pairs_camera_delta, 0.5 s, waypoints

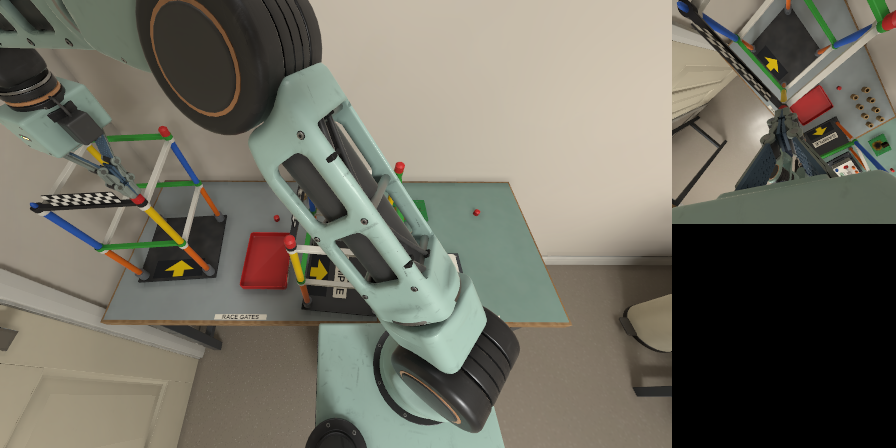R -392 -69 511, 0 54 84, 39 -78 50, 0. Base. Head 0 57. Camera 806, 0 -54 -84

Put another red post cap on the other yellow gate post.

position x=+2 y=-10 z=-14 rotation rx=+0.0 ry=+0.1 rz=-0.1 | head pan=-0.1 tilt=-0.1
